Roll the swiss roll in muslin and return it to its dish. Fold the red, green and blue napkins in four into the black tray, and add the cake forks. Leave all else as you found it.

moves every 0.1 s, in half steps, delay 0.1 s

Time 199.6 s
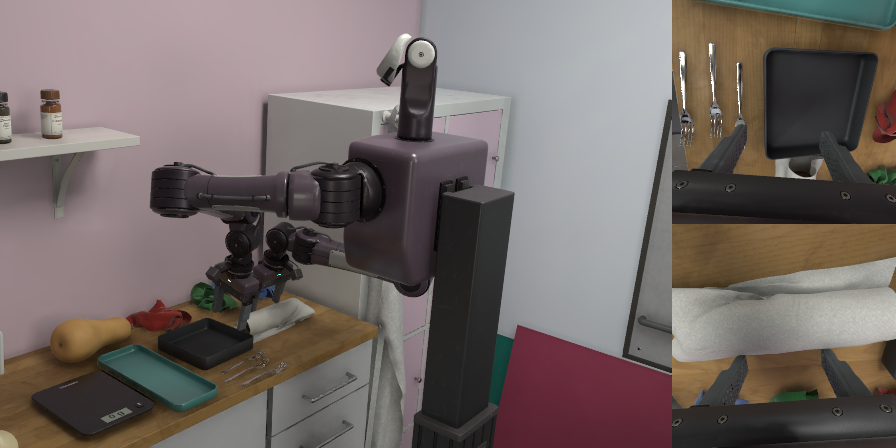C516 R459700716480597517436500423080e556658679 L442687660485598514425479563079e426591587

R515492490
R518494487
R520494486
R519494485
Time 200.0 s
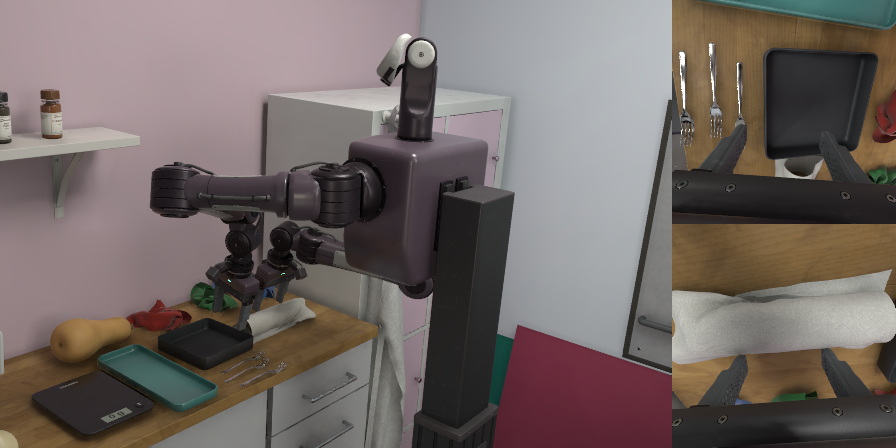C516 R462699714480597517436500423080e559659678 L442687660485598514425479563079e426591587

R520496483
R521496485
R523498484
R522500482
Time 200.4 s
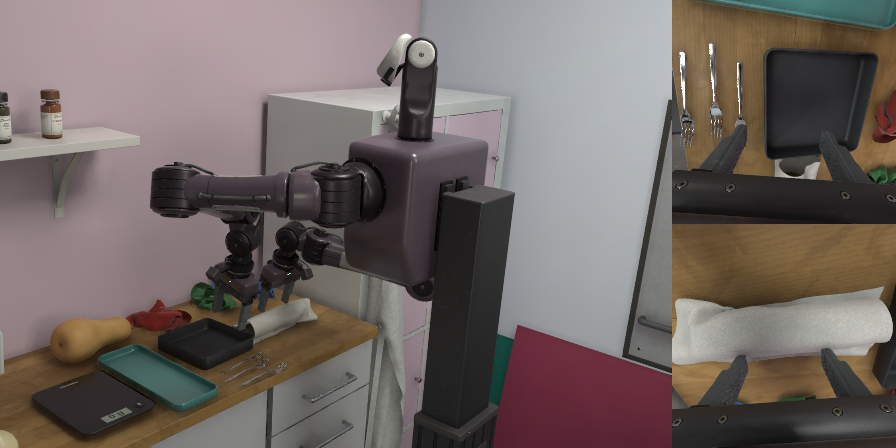C516 R466698711480597517436501423080e563660677 L442687660485598514425479563079e426591587

R522502482
R522504482
R522504482
R522506482
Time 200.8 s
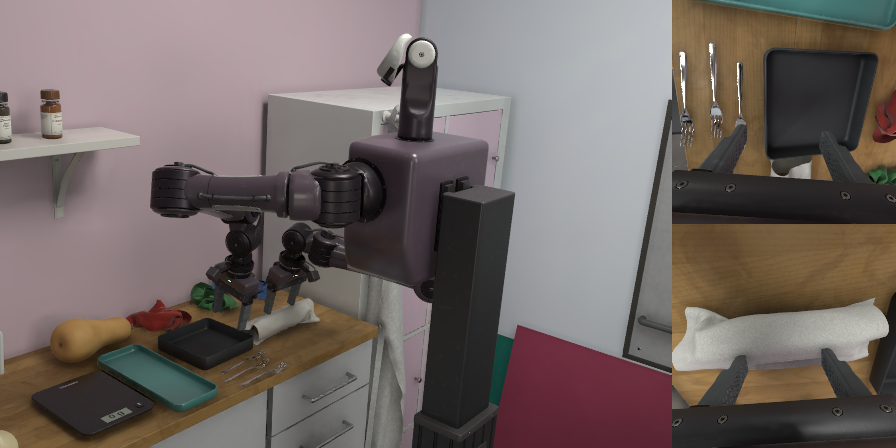C516 R470698707481597518436501423080e568661676 L442687660485598514425479563079e426591587

R520506483
R520504483
R519504485
R517504486
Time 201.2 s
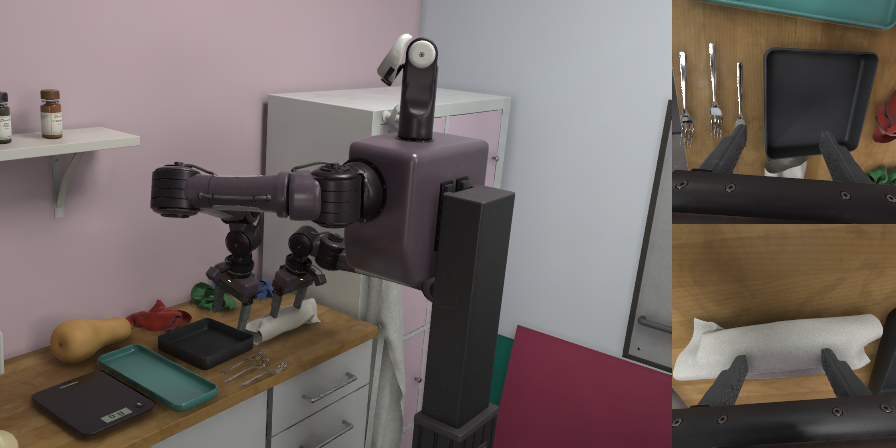C516 R475699703481597517436501424080e573661676 L442687660485598514425479563079e426591588

R516502489
R516502489
R515502490
R511502492
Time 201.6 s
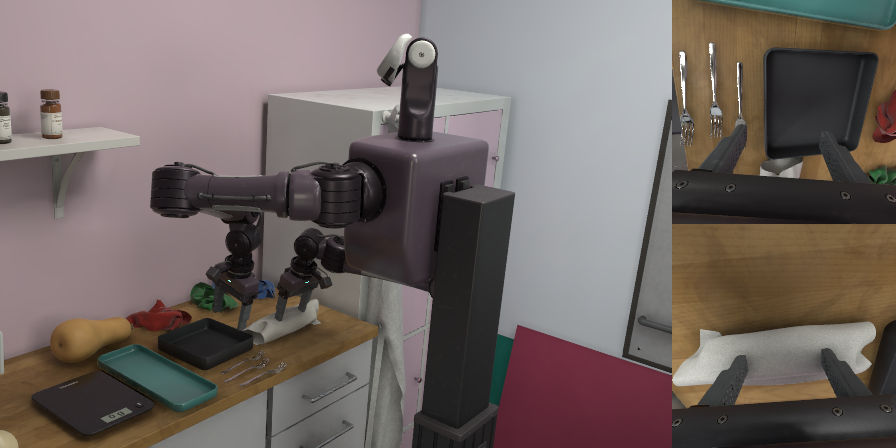C516 R478699701480597517436500424080e577661675 L442687660485598514425479563079e426591588

R510502493
hold
R505500497
hold
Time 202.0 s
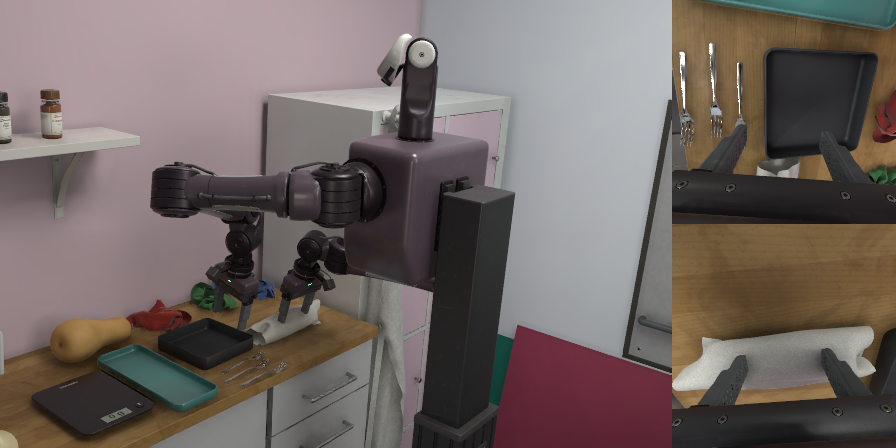C516 R480700699480597517436500423080e579661675 L442687660485598514425479563079e426591587

R502500499
hold
R502496499
R502490499
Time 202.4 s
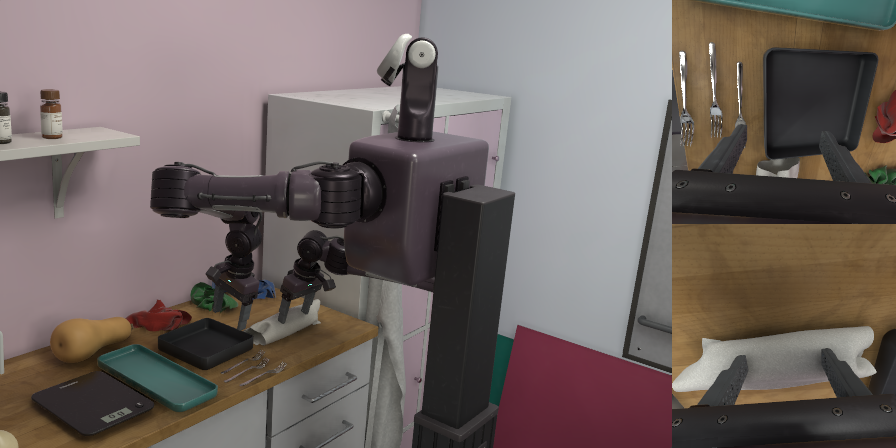C516 R480700699480597517436500423080e579661675 L442687660485598514425479563079e426591588

R503482500
R503480500
R498482501
R493488505
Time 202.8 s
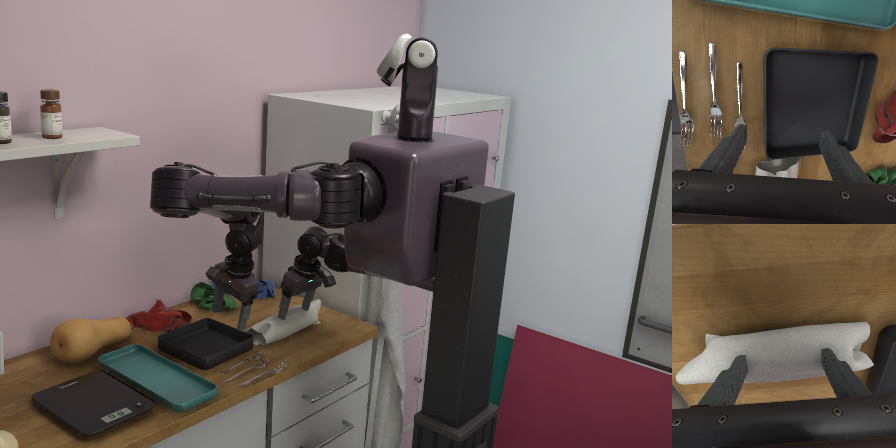C516 R480697699480597517436500424080e578661676 L442687660485598514425479563079e426591588

R488494511
R481496518
R478496520
R478498520
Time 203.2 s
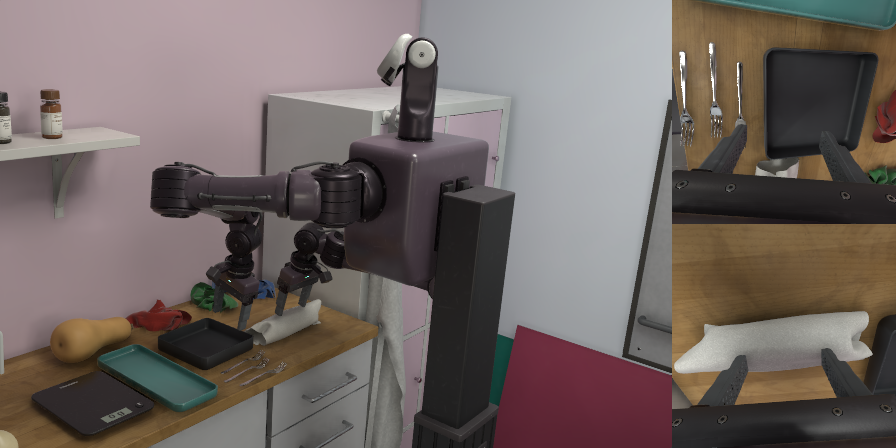C516 R477695702481597517436501423080e575661676 L442687660485598514425479563079e426591588

R478502520
R479506519
R483508517
R488510514
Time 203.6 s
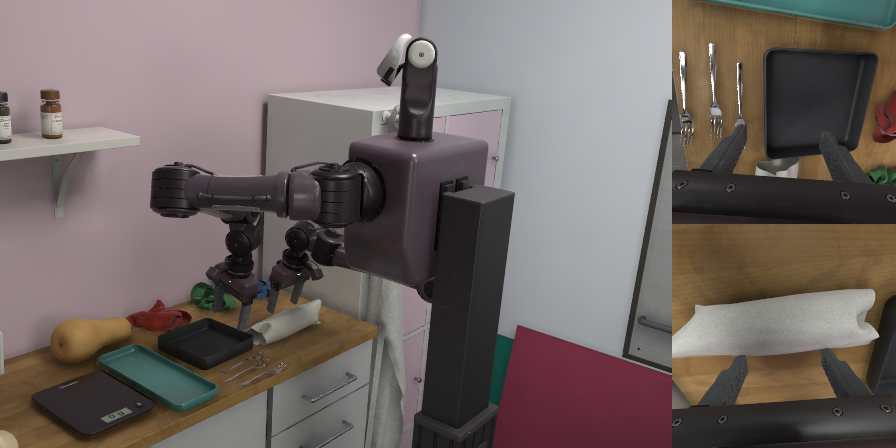C516 R471696706481597517436500423080e569661676 L442687660485598514425479563079e426591588

R491508509
hold
hold
hold
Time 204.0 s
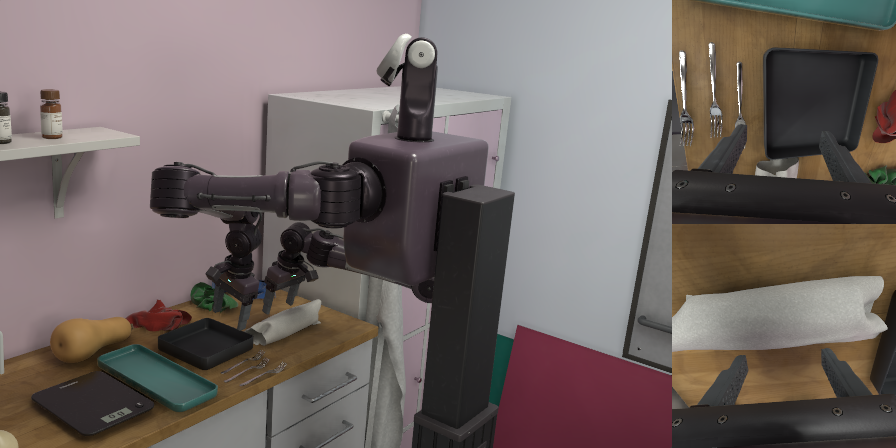C516 R469698708481597517436500423080e566661676 L442687660485598514425479563079e426591587

R505506497
R508512494
R511514492
R513510491
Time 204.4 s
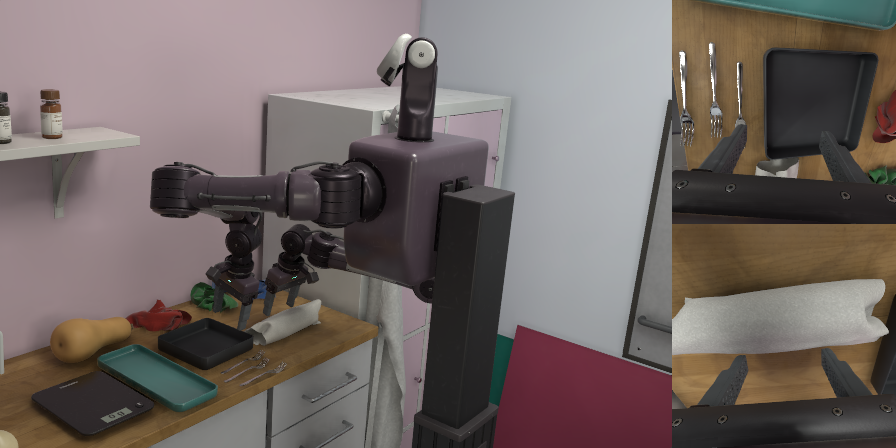C516 R469699708481597517436501423080e567661676 L442687660485598514425479563079e426591587

R513504491
R511498492
R511496492
R513494491
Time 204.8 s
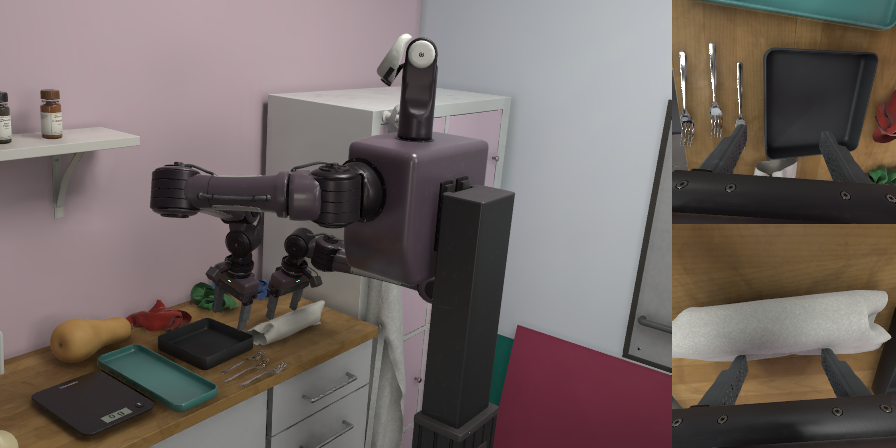C516 R472700706480597517436501423080e570661676 L442687660485598514425479563079e426591587

R515494490
R515494487
R517494486
R517496486
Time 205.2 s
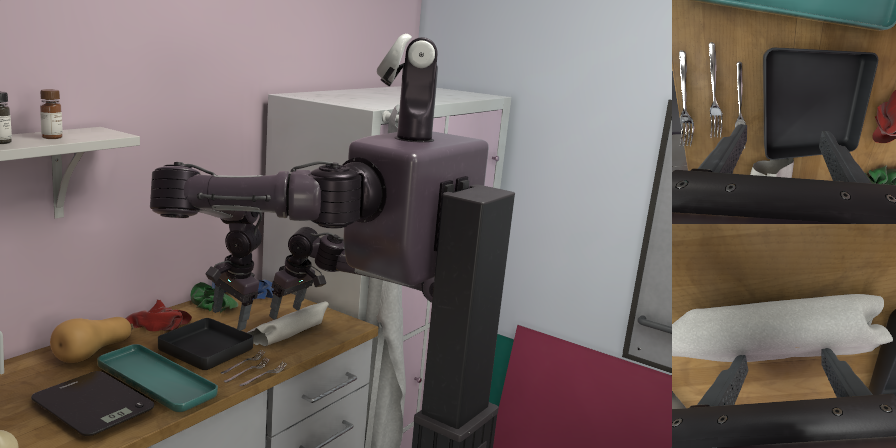C516 R474699704480597517436501423080e573661676 L442687660485598514425479563079e426591587

R519496485
R520498483
R520500483
R521502485
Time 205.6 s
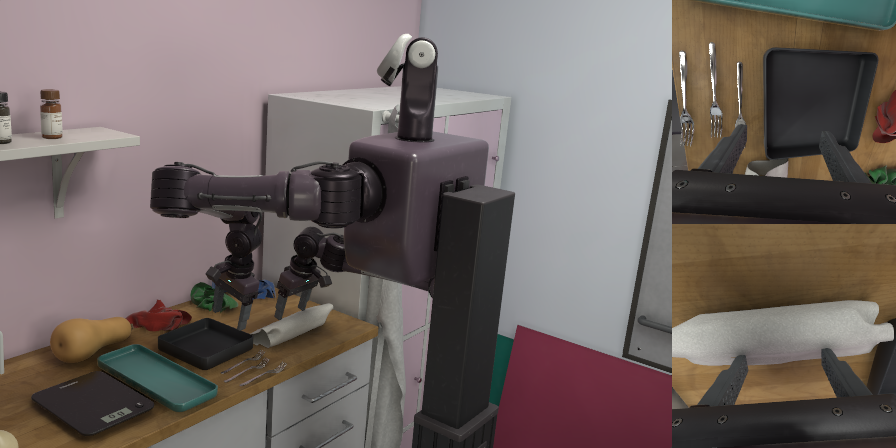C516 R478698701480597517436501423080e577661676 L442687660485598514425479563079e426591587

R520504483
R520504483
R521506485
R520508483
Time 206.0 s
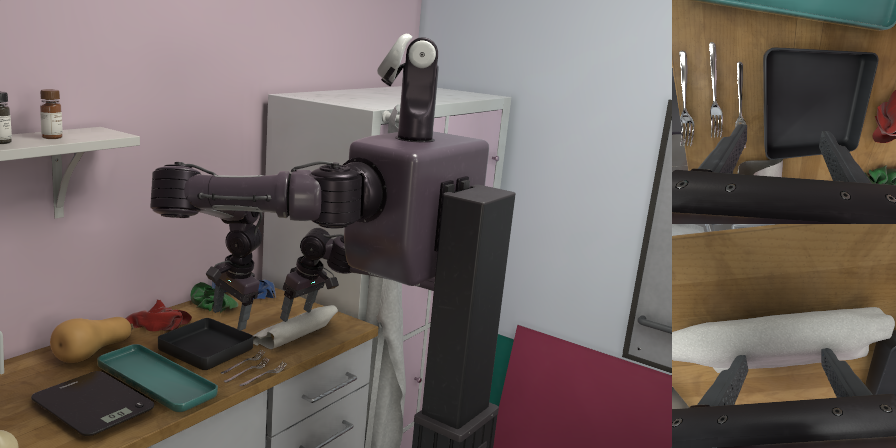C516 R482698697480596517436500424080e581661676 L442687660485598514425479563079e426591588

R519508485
R518508487
R516510489
R515508490
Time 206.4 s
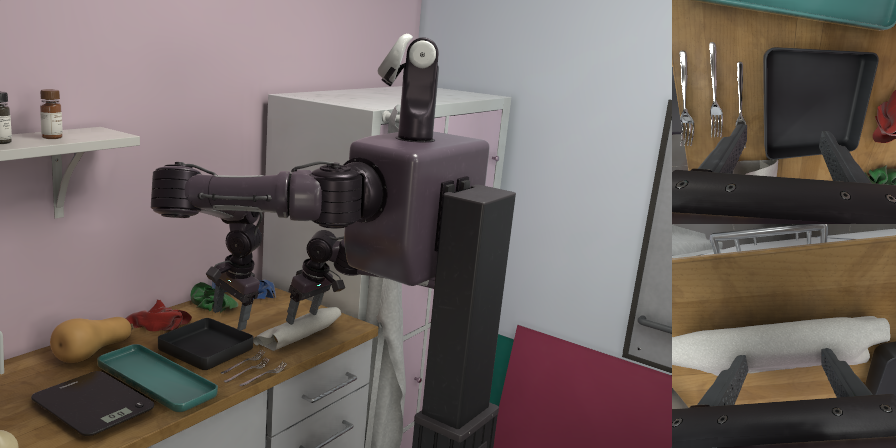C516 R486698694480597517436500423080e586660676 L442687660485598514425479563079e426591588

R511508492
R510508493
hold
hold
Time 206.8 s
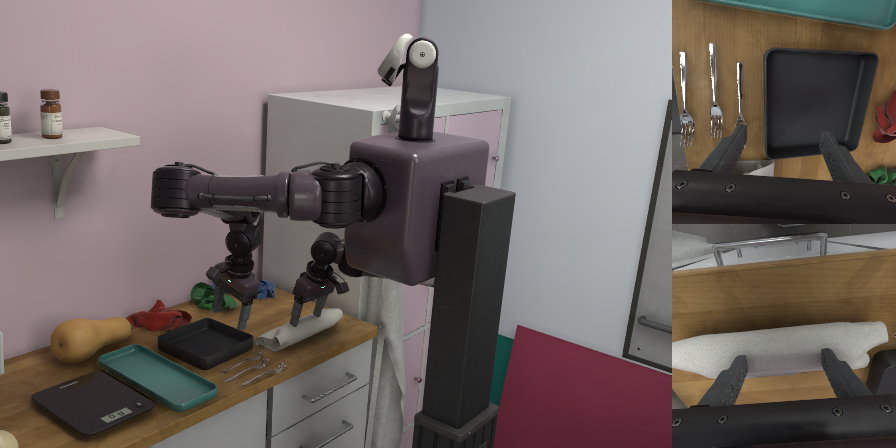C516 R488699692480596517436500424080e588659677 L442687660485598514425479563079e426591588

hold
R503500500
R501494502
R500488503e489500505
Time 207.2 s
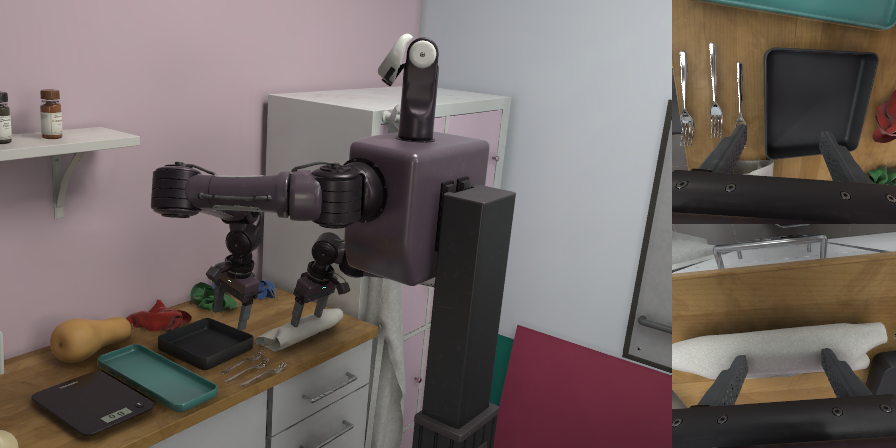C516 R489699692480597517436500424080e589659677 L442687660485598514425479563079e426591588

R497482502e487500506
R490488510e478502501
R481494515
R478498518
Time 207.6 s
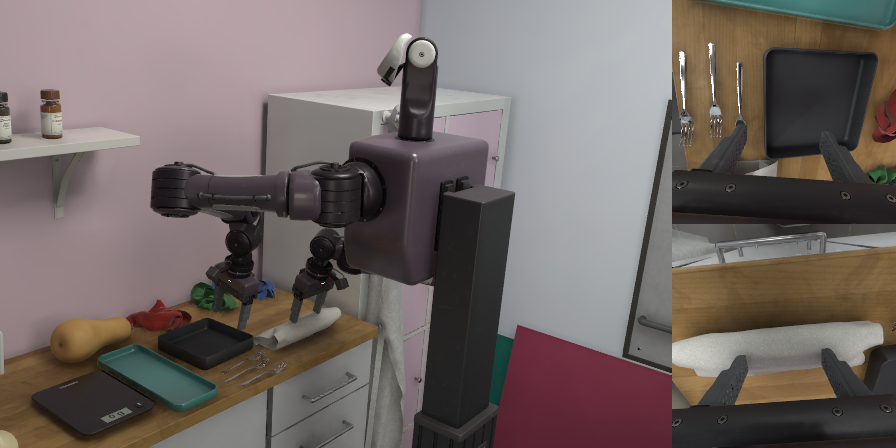C516 R487696693480597517436500423080e587659678 L442687660484598514425479563079e426590588

R481500518
R490504510 L502500499
R498508504
R503508500
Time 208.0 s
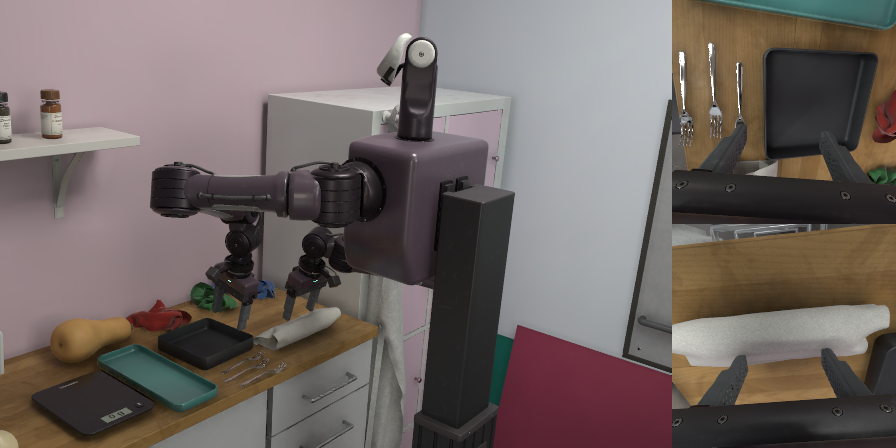C516 R483697696481597517436500423080e582660677 L442687660485598514425479563079e426590588

R503508498
R507506495
R510504493
R513504491
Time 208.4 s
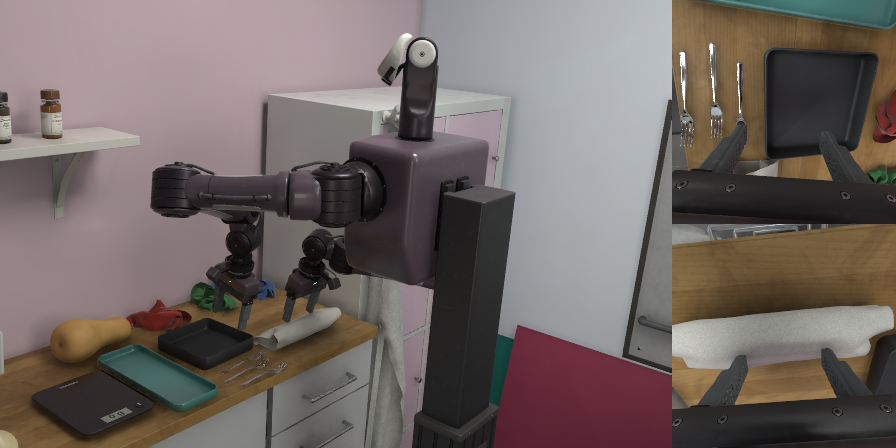C516 R483698696480597517436500424080e582660676 L442687660484598514425479563079e426590587

R515502490
R517502486
R519502485
R520504486
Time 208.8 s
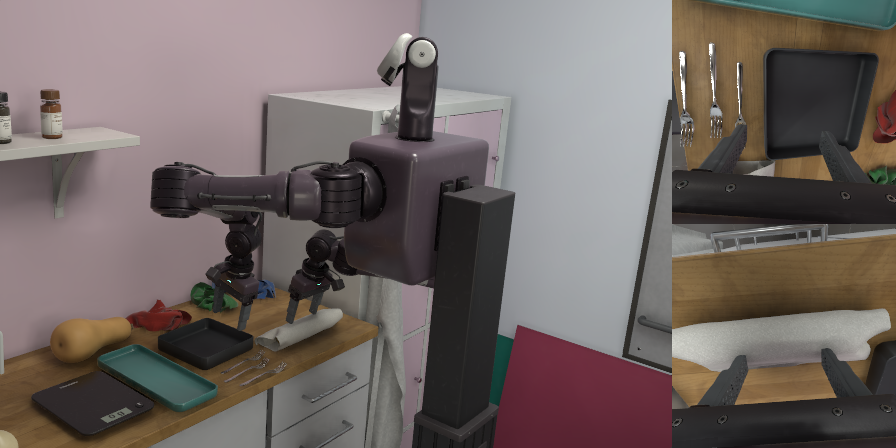C516 R486698694480597517436500424080e585660677 L442687660485598514425479563079e426591588

R520504486
R520504483
R519502485
R517502486
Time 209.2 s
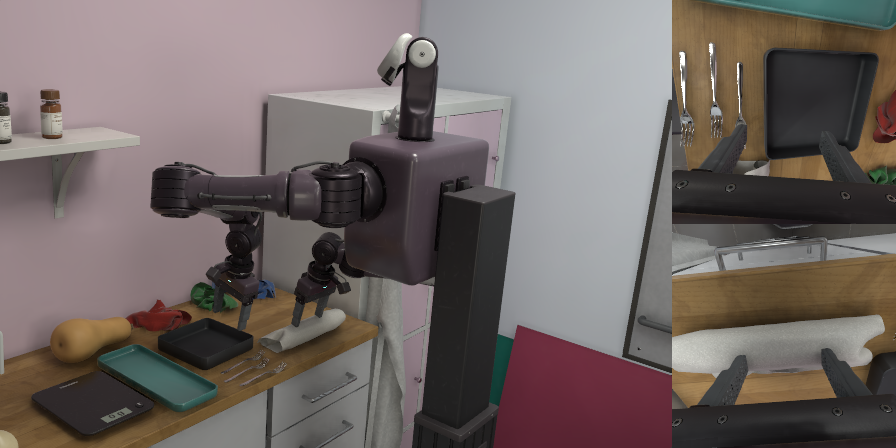C516 R490699691480597517436500423080e590659678 L442687660485598514425479563079e426591587

R517502486
R517502486
R515500487
R513500491
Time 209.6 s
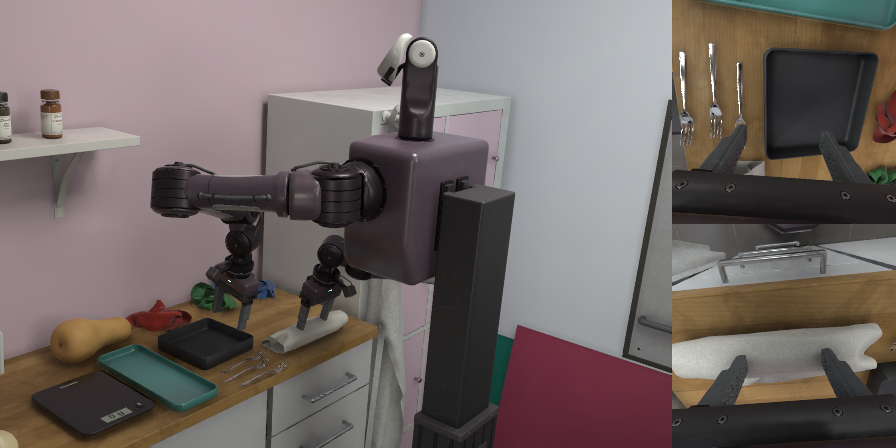C516 R493699688480597517436500424080e594657680 L442687660485598514425479563079e426590587

R511500492
hold
R503500498
hold
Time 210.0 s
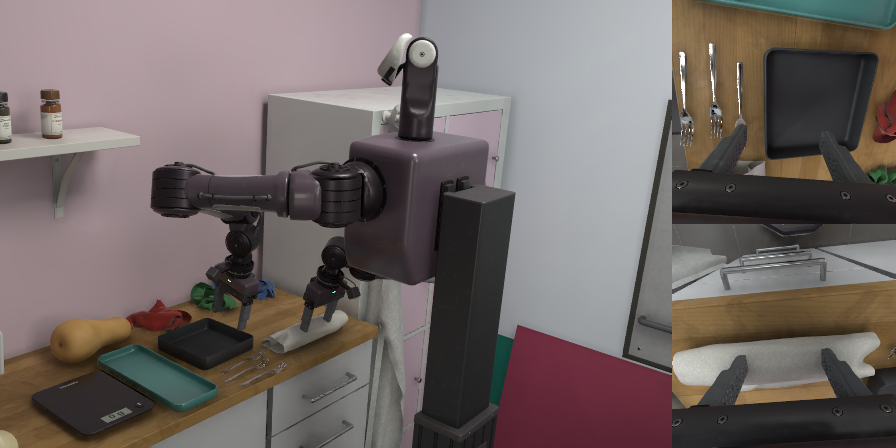C516 R495700686480597517436500424080e595657680 L442687660485598514425479563079e426591587

hold
R502494499501498502500
R504486499503498505500
R507480503506500508500
R507476503509500509500
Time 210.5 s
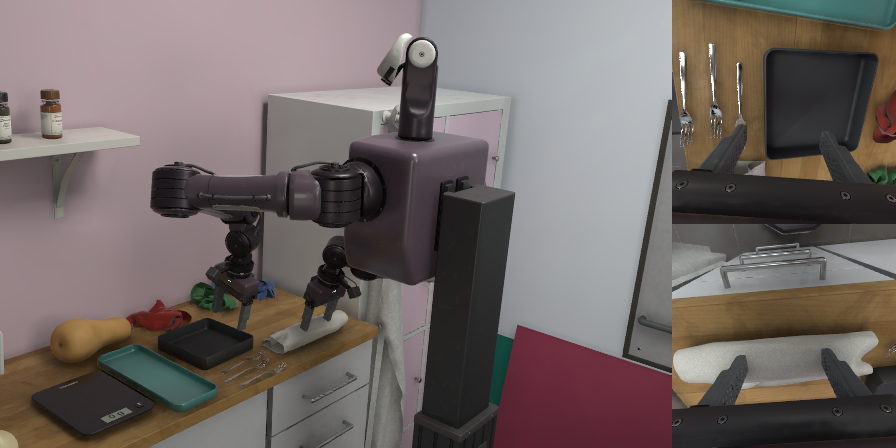C516 R495698686479596518436500423080e596656681 L442687660485598514425479563079e426591588

R510476503510500510500
R512478504507500510500
R517484503506500508500
R524488503505500507500
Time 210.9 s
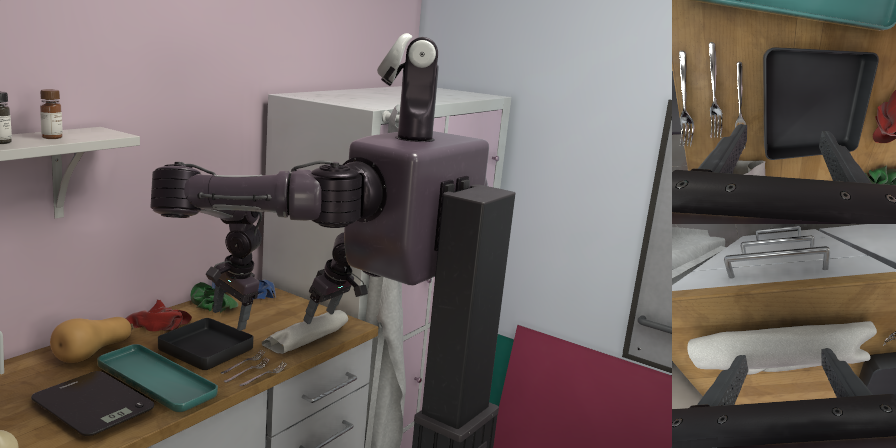C516 R497693688472593524436500423080e600652691 L442687660485598514425479563079e426591587

R532490507505500507500 L507498503
R540492508505500504500 L515500507
R548492513505500504500 L524502513
R552492515505500507500 L531502520499500498500
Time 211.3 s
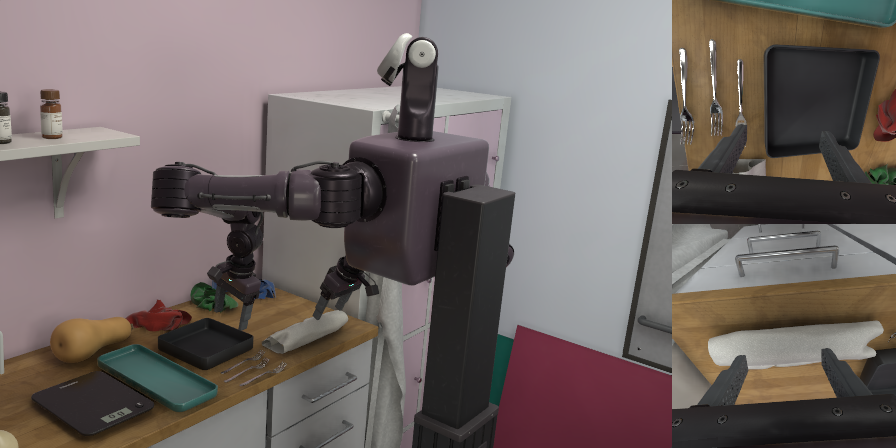C516 R503691689468591527436501423080e607645699 L444687660485598514425479563079e427591589

R555492515505500507500 L540504526496500498500e507500549
R555494515505500504500 L548506527496500498500
R554496514504502502500 L552506532498500497500
R548494513502502503500e544444503 L557506536498500497500
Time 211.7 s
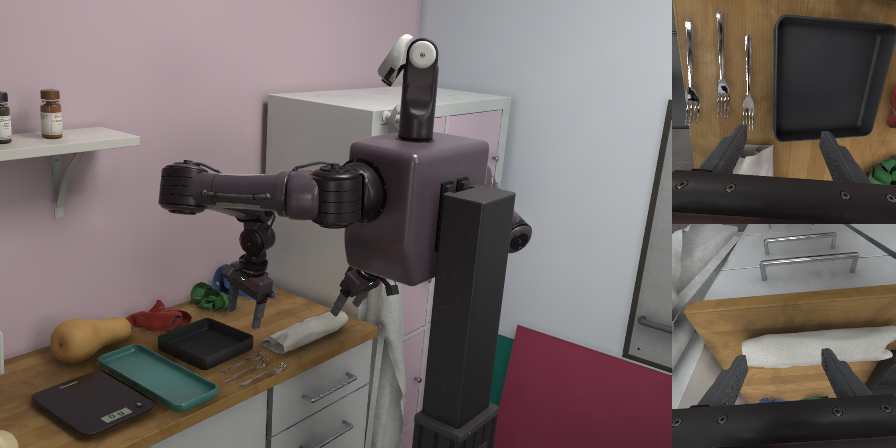C516 R515690693464588530436500423080e619632704 L452688666486598512425481563079e428592598

R541494510502500503500e539448497 L560506536498500497500
R538498505502500503500e528456502 L562506537498500497500
R527498503e523474491 L564508538498500497500
R517498503503500500500e520496476 L562508540498500497500
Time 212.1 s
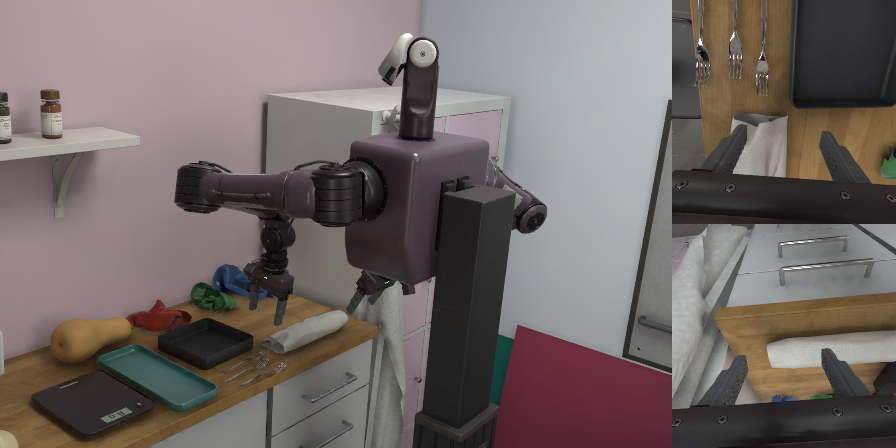C516 R524689696462587532436500423080e627620706 L465690675489599510424485564079e434595612

R507498500e512504479 L561506538498500497500
Re503504490 L557506533498500497500e536504555
L552506532498500497500e540502550
L545506529498500497500e536504541
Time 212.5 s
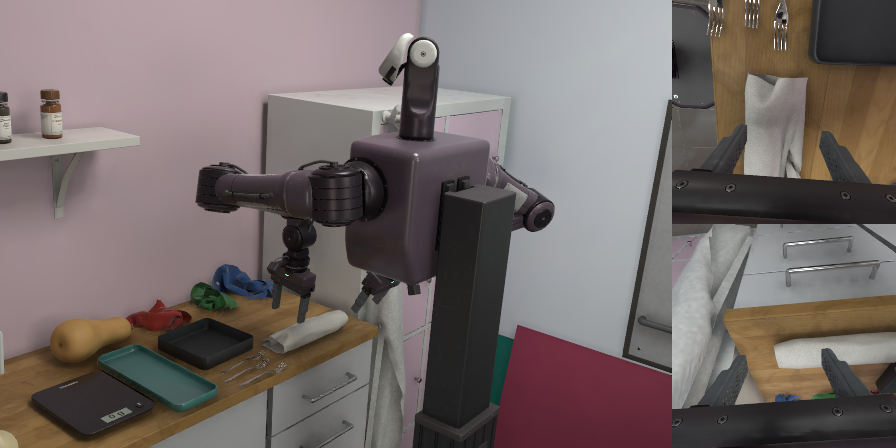C516 R527689697462587532436500423080e630619703 L478692684491599508424488564079e442597625

L542504525
L533502519500500497497
L524500513
L515500507
